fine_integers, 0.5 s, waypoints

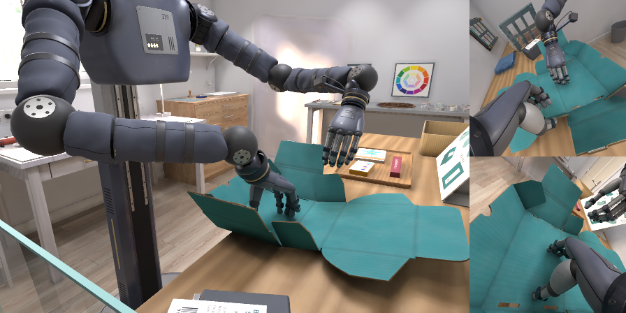R 483 -51 866, 1 1 -100, 23 97 1, 90, tips 15 -6 124, 21 96 125, 3 102 124, -13 99 122, -28 99 105. L 561 132 971, -17 -1 -99, -11 99 0, 28, tips 15 -25 124, 21 -68 125, 4 -69 126, -12 -69 122, -28 -71 109. Base. Camera 755 -584 1195, -54 79 -29, 83 56 -2
48302,-5074,86558,3562,31160,199,9016,1540,-630,12414,2101,9598,12550,350,10172,12426,-1255,9895,12202,-2758,9923,10505,56099,13169,97147,1694,-29667,74,2824,1483,-2544,12438,2067,-6849,12530,390,-6886,12555,-1235,-6921,12181,-2796,-7104,10943,0,0,0

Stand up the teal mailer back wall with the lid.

48066,-5402,85245,3561,31269,10,7571,1542,-132,12524,2102,9622,12557,401,9938,12524,-1251,9873,12193,-2748,9931,10524,56894,13212,91299,525,-29497,19,2862,1472,-2515,12443,2064,-6867,12533,392,-6904,12562,-1237,-6917,12185,-2781,-7127,10937,2,0,-2
